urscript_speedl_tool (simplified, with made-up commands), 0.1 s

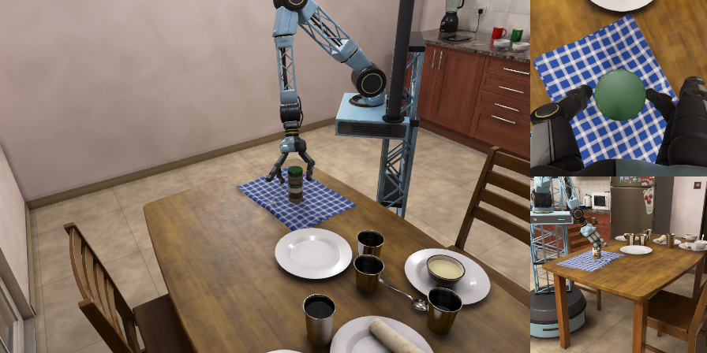R 87 855 1470, 4 86 -51, -100 0 -8, 91, tips 0 -58 176, 30 112 167, 0 57 178, -30 116 164. Camera 968, -2 50 87, 100 5 0

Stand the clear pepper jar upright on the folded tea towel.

speedl(in_tool([0.000, 0.000, 0.000, 0.00, 0.00, 0.00]), a=5)
rq_move(79)
set_thumb([0.000, 0.000, 0.000])
set_index([0.000, 0.000, 0.000])
set_middle([0.000, 0.000, 0.000])
set_ring([0.000, 0.000, 0.000])
